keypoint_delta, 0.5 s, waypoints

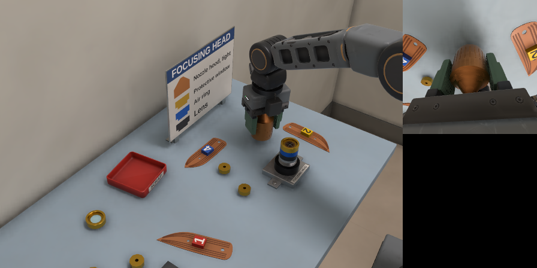R 146 698 877, -1 100 0, 93 1 37, 52. Camera 753, 0 64 77, 100 0 0

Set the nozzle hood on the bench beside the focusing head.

R500514500509501504491501496
